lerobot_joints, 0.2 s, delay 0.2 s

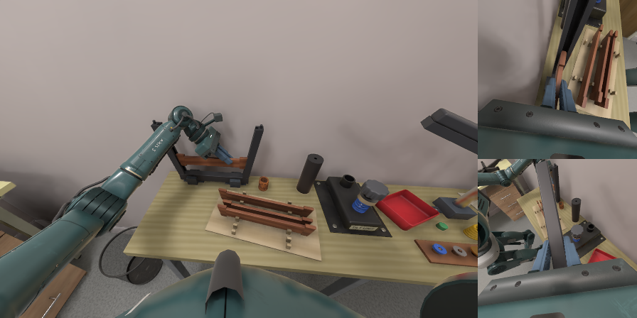R joints -54 62 98 104 -47 106 -48, 238 -468 334, 43 66 -62, 84 -55 0, 25. L joints 58 13 -40 68 -99 90 -59, 546 6 120, -10 -67 -74, -99 14 0, 9. Torso joints 302. Base. Head -3 41. Camera 114 -5 495, 76 -4 -65, -6 -100 0
{"right_j1.pos": -53.5, "right_j2.pos": 62.1, "right_j3.pos": 98.2, "right_j4.pos": 103.5, "right_j5.pos": -46.8, "right_j6.pos": 106.4, "right_j7.pos": -47.9, "right_grip.pos": 23, "left_j1.pos": 58.0, "left_j2.pos": 13.0, "left_j3.pos": -40.2, "left_j4.pos": 68.3, "left_j5.pos": -99.0, "left_j6.pos": 89.7, "left_j7.pos": -59.2, "left_grip.pos": 8, "t1.pos": 302.0, "forward.pos": 0.0, "left.pos": 0.0, "turn_left.pos": 0.0, "pan.pos": -3.4, "tilt.pos": 40.9}

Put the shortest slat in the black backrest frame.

{"right_j1.pos": -53.5, "right_j2.pos": 62.2, "right_j3.pos": 98.2, "right_j4.pos": 103.5, "right_j5.pos": -46.8, "right_j6.pos": 106.5, "right_j7.pos": -47.9, "right_grip.pos": 1, "left_j1.pos": 55.1, "left_j2.pos": 12.5, "left_j3.pos": -40.0, "left_j4.pos": 66.9, "left_j5.pos": -100.8, "left_j6.pos": 88.0, "left_j7.pos": -62.3, "left_grip.pos": 0, "t1.pos": 301.9, "forward.pos": -0.1, "left.pos": -0.1, "turn_left.pos": 0.0, "pan.pos": -3.4, "tilt.pos": 40.8}
